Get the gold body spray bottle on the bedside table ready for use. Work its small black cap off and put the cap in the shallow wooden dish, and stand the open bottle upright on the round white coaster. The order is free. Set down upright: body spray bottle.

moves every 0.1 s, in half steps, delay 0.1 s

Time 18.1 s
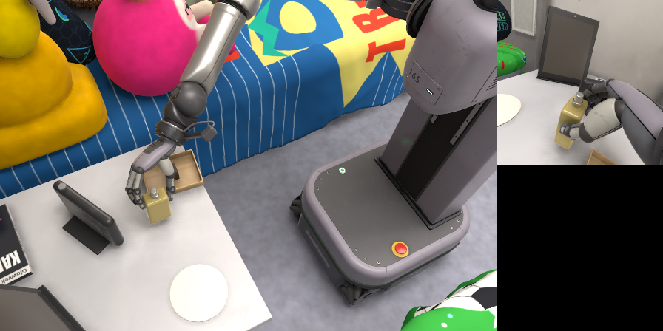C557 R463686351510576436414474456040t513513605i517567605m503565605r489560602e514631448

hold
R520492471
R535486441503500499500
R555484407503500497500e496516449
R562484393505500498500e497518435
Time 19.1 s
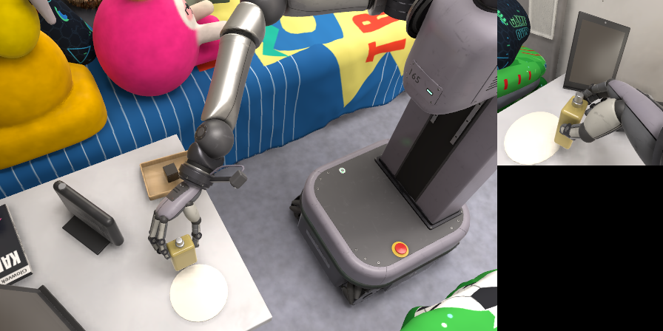C557 R479684323512578438413479455040t513513605i517566605m503565605r489560602e514635430

R531532452
R517534472500502500500
R509530488
hold
R502506501500500500500
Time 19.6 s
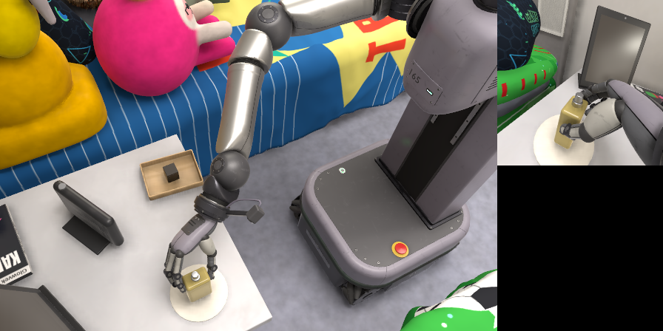C557 R485690313512578439413479456040t513513605i517566605m503565605r489560602e517640420

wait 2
Rt501520496i500489499m500493499
Rt500507500i500496500m500498500r500499500
Rt500499500i500501500m500501500r500501500
Rt500498500i500502500m500502500r500502500
Rt500497500i500503500m500503500r500504500
Rt500496500i500504500m500504500r500505500
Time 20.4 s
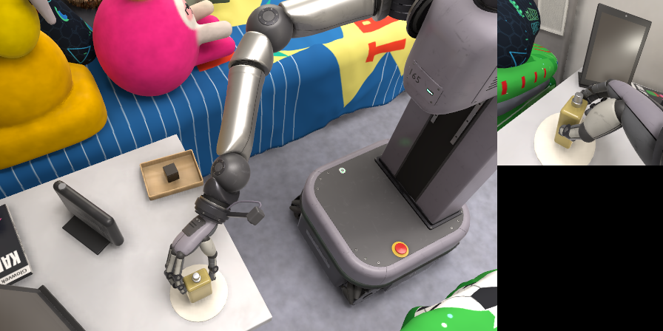C557 R485691313512578439413479456044t513511605i518568605m503567605r489560602e517641420

Rt500492500i500507500m500506500r500512500
Rt500495500i500504500
hold
hold
R500494500t500495500i500505500m500506500r500507500
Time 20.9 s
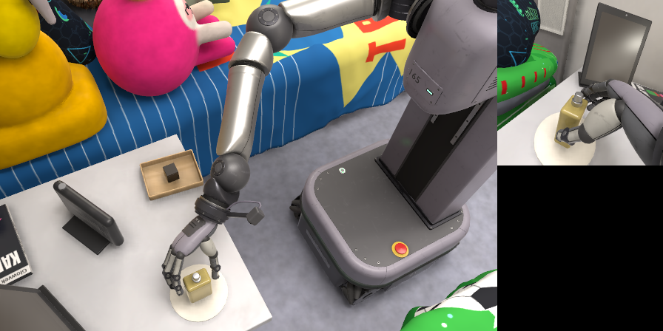C557 R485691313513578439413480456057t513504605i518574605m503573605r489573602e517641420

R496474509t500487499i500513500m500514500r500512500e494486515
R492446521t500486498i500514499m500516500r500515500e487466527
R494416538e483446551
R504398551r500506500e482434564
R523396562e485434580
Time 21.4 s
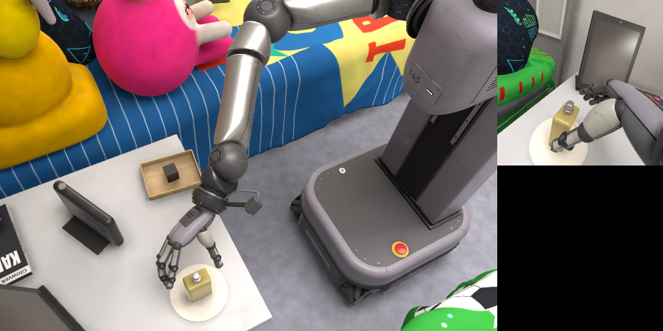C557 R484684316512578439413479456081t513491604i518588605m503588606r489588602e515636424

R541402567i500501500e491444584
R552416567
R551430558
R537454538
R519478518
